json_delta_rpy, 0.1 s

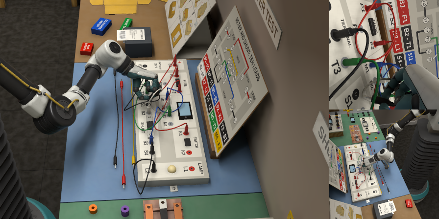R 324 -609 78, -44 -39 -81, 62 -79 5, 0, tips 17 35 106, 19 56 108, 6 45 63, -10 43 56, -22 42 51. Base. Camera -770 -922 1131, 70 17 -69, 27 -96 3

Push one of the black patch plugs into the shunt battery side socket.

{"arm": {"position": {"x": -0.7, "y": 0.0, "z": -0.7}}}
